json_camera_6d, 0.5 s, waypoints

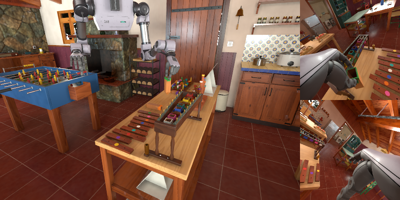R -421 -179 983, 16 98 -11, 40 -17 -90, 96, tips 15 -12 123, 26 105 124, 5 106 125, -16 106 122, -40 102 103. L 122 -155 1063, -22 92 31, -42 -38 82, 17, tips 14 -24 125, 22 -68 126, 5 -45 65, -12 -42 58, -28 -39 52. Base. Camera 574, -1 -92 -38
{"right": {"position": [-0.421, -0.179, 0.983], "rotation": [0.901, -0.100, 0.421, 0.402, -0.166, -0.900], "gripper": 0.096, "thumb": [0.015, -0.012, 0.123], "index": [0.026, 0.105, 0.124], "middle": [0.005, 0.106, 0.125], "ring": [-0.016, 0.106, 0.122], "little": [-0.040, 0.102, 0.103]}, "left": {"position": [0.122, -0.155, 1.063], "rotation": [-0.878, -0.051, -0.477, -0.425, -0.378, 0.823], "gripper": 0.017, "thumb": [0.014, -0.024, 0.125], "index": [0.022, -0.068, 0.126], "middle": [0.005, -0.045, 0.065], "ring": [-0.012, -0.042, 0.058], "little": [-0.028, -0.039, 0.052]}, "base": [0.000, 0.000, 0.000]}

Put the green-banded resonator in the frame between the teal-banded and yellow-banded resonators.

{"right": {"position": [-0.421, -0.179, 0.983], "rotation": [0.901, -0.101, 0.421, 0.402, -0.166, -0.900], "gripper": 0.096, "thumb": [0.015, -0.012, 0.123], "index": [0.026, 0.105, 0.124], "middle": [0.005, 0.106, 0.125], "ring": [-0.016, 0.106, 0.122], "little": [-0.040, 0.102, 0.103]}, "left": {"position": [0.154, -0.173, 0.987], "rotation": [-0.667, 0.074, -0.741, -0.727, -0.282, 0.626], "gripper": 0.002, "thumb": [0.016, -0.032, 0.123], "index": [0.022, -0.061, 0.124], "middle": [0.005, -0.044, 0.066], "ring": [-0.012, -0.042, 0.058], "little": [-0.028, -0.039, 0.052]}, "base": [0.000, 0.000, 0.000]}
